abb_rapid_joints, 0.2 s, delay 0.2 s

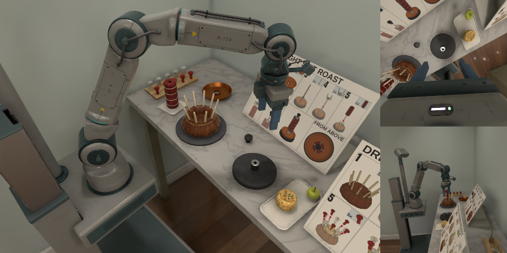R joints 28 23 -25 79 9 81 -18, 428 -371 256, 0 0 -100, -57 -82 0, 78. Torso joints 454. Base. Camera -141 -687 786, 49 56 -67, 71 -70 -7
MoveAbsJ [27.8,22.6,-24.9,79.0,9.4,80.6,-17.8], vmax, fine, tool0;
g_MoveTo 78.0;
Set_torso [453.5];
Set_base [0.0,0.0,0.0];

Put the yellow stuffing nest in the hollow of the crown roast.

MoveAbsJ [37.3,33.1,-26.0,63.5,13.6,86.1,-19.7], vmax, fine, tool0;
Set_base [0.1,0.0,0.0];
